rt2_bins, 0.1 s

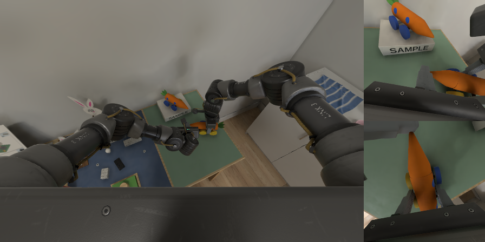R 526 -153 38, -1 -4 -100, 100 -3 -1, 53. L 535 -31 53, 83 -2 -56, -1 -100 2, 0. Base. Head 0 58. Camera 118 1 770, 52 0 -85, 0 -100 0

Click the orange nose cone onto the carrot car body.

0 128 128 128 128 128 128 132 129 137 128 128 128 128 255 128 128 128 128 128
